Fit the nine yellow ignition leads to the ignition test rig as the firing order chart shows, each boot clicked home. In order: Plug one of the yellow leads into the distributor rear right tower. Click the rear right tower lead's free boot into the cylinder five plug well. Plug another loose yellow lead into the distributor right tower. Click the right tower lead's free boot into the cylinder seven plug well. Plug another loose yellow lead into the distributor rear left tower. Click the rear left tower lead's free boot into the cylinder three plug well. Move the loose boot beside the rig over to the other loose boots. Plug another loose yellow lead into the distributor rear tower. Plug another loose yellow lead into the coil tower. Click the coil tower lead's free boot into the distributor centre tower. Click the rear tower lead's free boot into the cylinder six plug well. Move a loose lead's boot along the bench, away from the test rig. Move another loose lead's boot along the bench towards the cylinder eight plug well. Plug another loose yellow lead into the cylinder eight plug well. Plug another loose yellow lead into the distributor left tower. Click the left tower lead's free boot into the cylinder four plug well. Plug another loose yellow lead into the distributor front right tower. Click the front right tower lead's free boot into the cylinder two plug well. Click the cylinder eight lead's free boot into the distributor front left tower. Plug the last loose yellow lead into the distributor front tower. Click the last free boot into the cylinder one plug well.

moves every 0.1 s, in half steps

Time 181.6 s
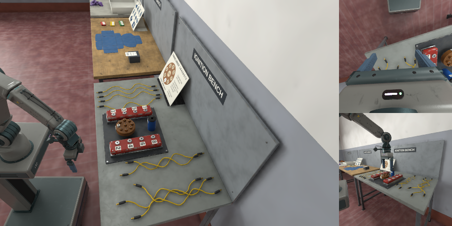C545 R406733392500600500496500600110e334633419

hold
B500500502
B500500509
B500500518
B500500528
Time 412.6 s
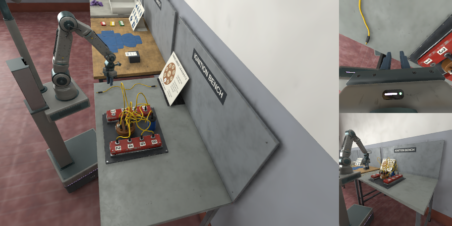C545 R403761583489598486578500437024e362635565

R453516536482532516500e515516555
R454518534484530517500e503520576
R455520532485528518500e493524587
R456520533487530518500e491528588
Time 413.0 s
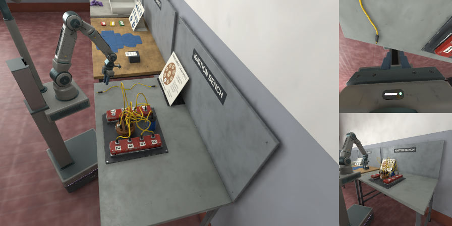C545 R393765590473594478561499421024e364639580

R453524536486532520500e494536592
R440542545486540526500e503556605
R432560548484546530500e512576613
R445572539488538525500e515584608
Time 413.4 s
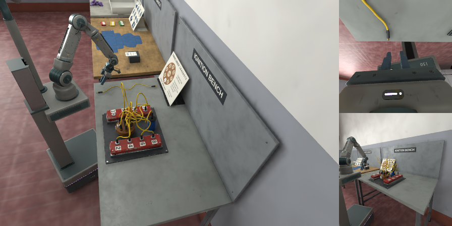C545 R382772599453586479540500408024e364651602

R463572523494524517500e511582591
R482564510500512509500e506570569
R494548504501504503500e503552546
R498524499e501526522
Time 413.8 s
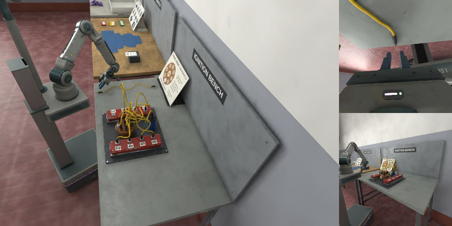C545 R376787603441579485524499403024e365666618

hold
R501500498
hold
R500506500499500502500
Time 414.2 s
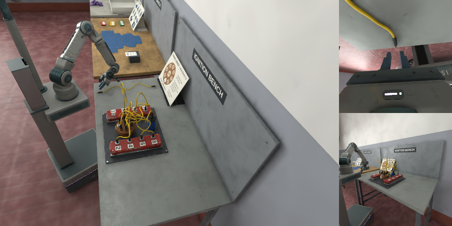C545 R376788603441579485525499403024e365667619

R496524500499498506500
R492542499499494508500
R495544498497494507500
R496538498498496505500
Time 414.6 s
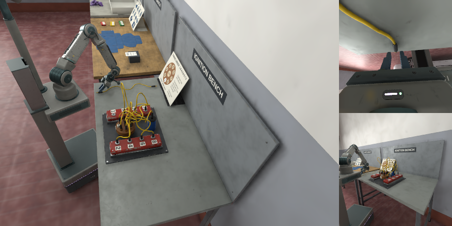C545 R375796603437576481528499404024e369675623

R498530499
R498524499
R498512499
hold
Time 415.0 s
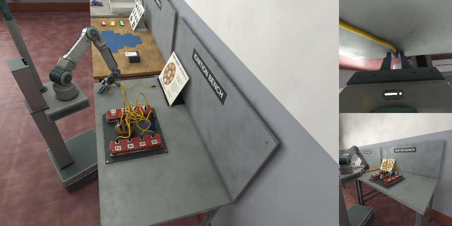C545 R374800603437575481528499404024e371679624

R500504500
R500504500500500500500
R500504500500500500476
hold
hold
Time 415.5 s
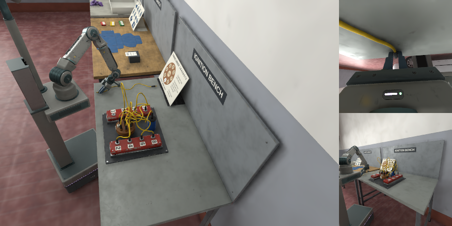C545 R374800603436575481528500404014e372679624

hold
R499496497
R499470497
R502440496
R508426488502498496500
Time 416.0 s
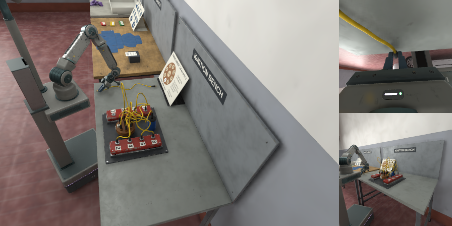C545 R375794603437575481528500404014e369674622

R519424473501494492500
R537422447504484486500
R555426426506476481500
R566434413510472478500
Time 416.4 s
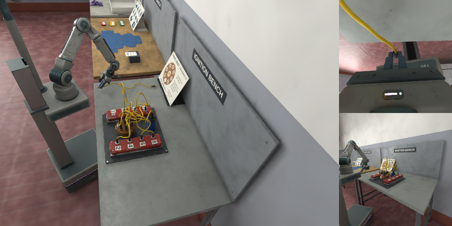C545 R382778592447582478538500407014e363658611

R570444409511468476500
R572450405513468475500
R573454403514468474500
R572456399516472474500
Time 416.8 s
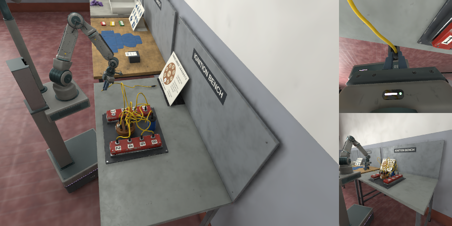C545 R395767575465591477555501417014e360645595

R569458397519476473500
R566462394521482472500
R561464389524490471500
R554466386527498470500
